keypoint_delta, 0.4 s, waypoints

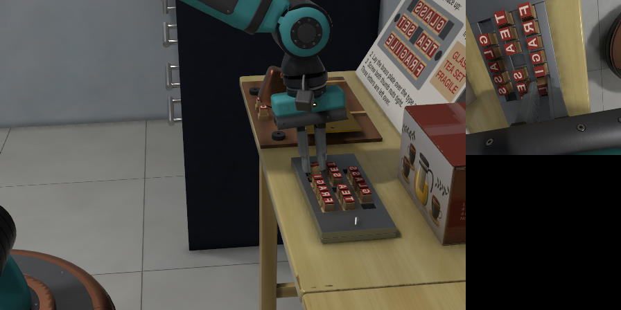R 123 558 1043, 11 99 -12, -99 9 -12, 14. Camera 606, -1 46 89, 100 2 0

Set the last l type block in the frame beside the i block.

R514508484462507525489501528
